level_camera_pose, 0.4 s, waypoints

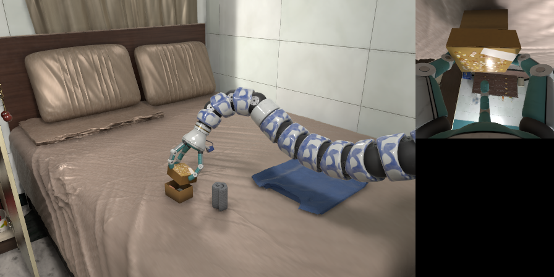R -113 552 1085, -53 78 -32, 24 -23 -94, 83, tips 0 -60 146, 46 30 146, -29 17 145. Camera 668, -1 38 93, 100 2 0
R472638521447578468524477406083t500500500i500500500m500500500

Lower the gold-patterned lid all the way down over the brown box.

R471638519449578465531478407068t500515500i486480498m501500500
